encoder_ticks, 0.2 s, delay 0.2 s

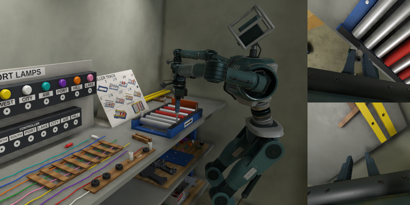R joints 111 66 -121 36 -75 90 -71, 429 -682 971, 0 0 -100, 63 -78 0, 30. L joints 108 41 -107 110 -78 81 71, 423 153 954, 0 0 -100, 8 -100 0, 18. Torso joints 357. Base. Camera 449 1520 1365, 7 -96 -27, -100 -8 4
3313,2800,669,2458,1190,3073,1238,30,3280,2515,835,3303,1155,2971,2857,18,357,0,0,2048

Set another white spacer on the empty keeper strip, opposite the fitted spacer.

3313,2799,669,2458,1190,3073,1238,30,3271,2515,831,3305,1146,2964,2859,8,357,0,0,2048
